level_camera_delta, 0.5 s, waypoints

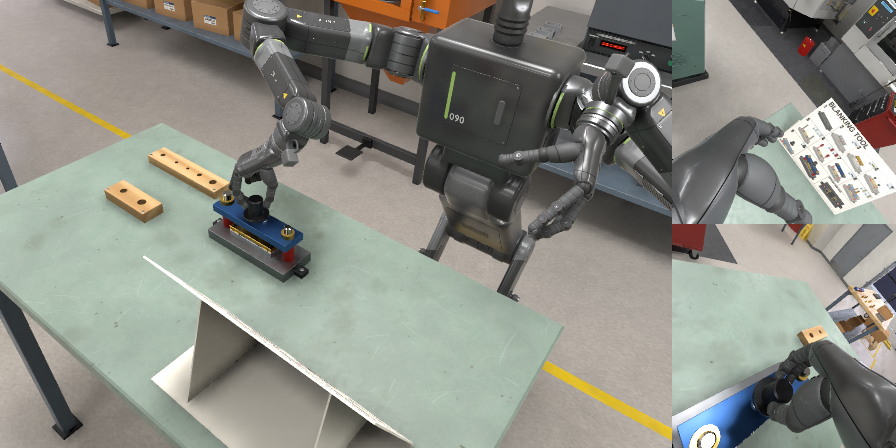R -139 682 902, 0 100 0, -100 0 7, 28, tips 16 24 125, 24 67 125, 6 68 125, -10 43 56, -22 42 51. L 292 447 635, -88 47 -4, -25 -40 88, 96, tips 15 12 123, 21 -106 124, 4 -106 125, -13 -107 122, -28 -104 102. Base. Camera 816, 3 63 77, 100 -5 0

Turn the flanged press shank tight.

R501499501500388500509t499497500i500505500m500505500r500498506l500498504 L500500501500500500500 B500500500
